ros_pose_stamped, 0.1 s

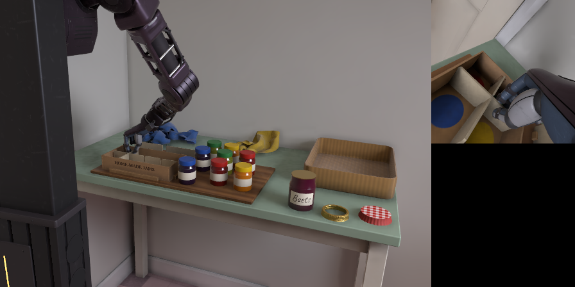R 450 12 851, 0 9 -100, 3 100 9, 0, tips 13 34 104, 19 45 106, 4 44 104, -8 32 50, -18 33 47. Base. Camera -751 -594 1315, 92 24 -30, 26 -97 3
pose: {position: {x: 0.4498, y: 0.0124, z: 0.8513}, orientation: {x: 0.013, y: 0.999, z: 0.045, w: 0.001}}
gripper: {position: 0.0000}
thumb: {thumb_x: 0.0127, thumb_y: 0.0338, thumb_z: 0.1036}
index: {index_x: 0.0194, index_y: 0.0449, index_z: 0.1058}
middle: {middle_x: 0.0044, middle_y: 0.0437, middle_z: 0.1044}
ring: {ring_x: -0.0078, ring_y: 0.0320, ring_z: 0.0496}
little: {little_x: -0.0176, little_y: 0.0335, little_z: 0.0474}
base: {forward: 0.0000, left: 0.0000, turn_left: 0.000}

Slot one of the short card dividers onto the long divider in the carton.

pose: {position: {x: 0.4499, y: 0.0123, z: 0.8509}, orientation: {x: 0.013, y: 0.999, z: 0.045, w: 0.001}}
gripper: {position: 0.0014}
thumb: {thumb_x: 0.0128, thumb_y: 0.0307, thumb_z: 0.1037}
index: {index_x: 0.0194, index_y: 0.0479, index_z: 0.1058}
middle: {middle_x: 0.0044, middle_y: 0.0467, middle_z: 0.1045}
ring: {ring_x: -0.0080, ring_y: 0.0320, ring_z: 0.0498}
little: {little_x: -0.0172, little_y: 0.0335, little_z: 0.0475}
base: {forward: -0.0002, left: -0.0001, turn_left: 0.000}
